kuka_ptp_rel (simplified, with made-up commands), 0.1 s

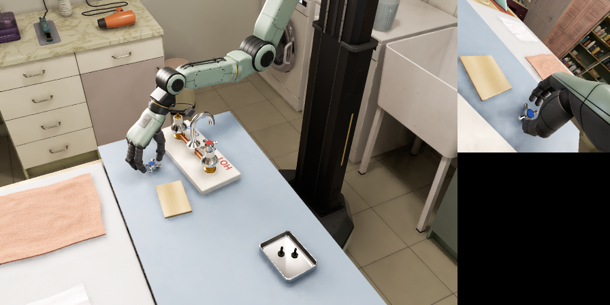R joints -11 25 75 4 -64 -6, 734 155 36, 0 0 -100, 96 28 0, 47, tips 20 23 149, 31 89 150, 9 89 150, -14 48 80. Torso joints 798. Base. Camera 1003 1190 957, -36 -67 -65, -88 47 0

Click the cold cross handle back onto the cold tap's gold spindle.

PTP_REL {A1 -0.01, A2 0.01, A3 -0.59, A4 0.01, A5 0.57, A6 -0.03}
GRIP(37.8)
SET_thumb({thumb_x 0.1, thumb_y 1.4, thumb_z 0.0})
SET_index({index_x 0.0, index_y -2.4, index_z 0.0})
SET_middle({middle_x 0.0, middle_y -2.4, middle_z 0.0})
